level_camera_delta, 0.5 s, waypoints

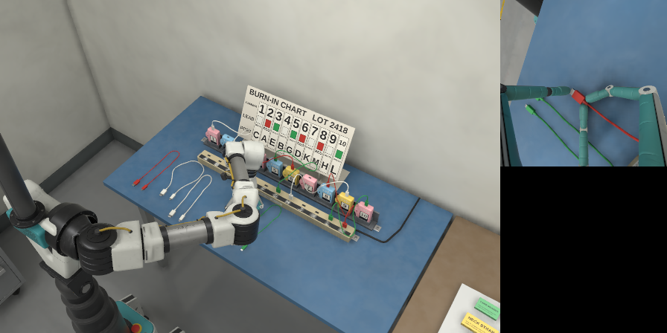R -110 1532 1079, -23 93 -29, 58 37 73, 25, tips 0 -34 175, 9 6 168, -10 6 167. Base. Camera 2300, -3 75 66, 100 4 0

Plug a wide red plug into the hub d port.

R502500502500500500490t500510492i497498500m502499500 B500500500
